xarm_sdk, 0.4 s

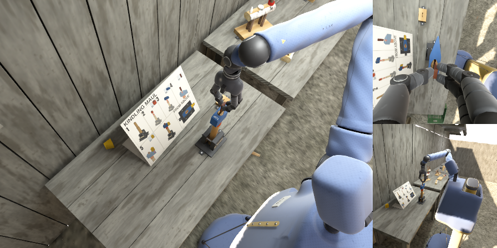R 553 -204 379, -4 -1 -100, -99 -15 4, 4, tips 0 -13 176, 15 14 178, -15 13 178. Base. Camera 282 364 1296, 29 -37 -88, -71 -70 6
arm.set_servo_cartesian([552.6, -203.8, 379.0, 177.5, -0.1, -81.2])
arm.set_gripper_position(20)
arm.move_thumb(0.0, -12.6, 176.2)
arm.move_index(15.2, 13.7, 177.7)
arm.move_middle(-15.2, 13.1, 177.7)
base.move(0.0, 0.0, 0.0)

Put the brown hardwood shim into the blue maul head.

arm.set_servo_cartesian([552.2, -203.8, 354.4, 177.7, 0.1, -80.0])
arm.set_gripper_position(0)
arm.move_thumb(0.0, -10.6, 175.2)
arm.move_index(15.2, 11.3, 176.9)
arm.move_middle(-15.2, 12.0, 177.6)
base.move(0.1, 0.2, 0.0)
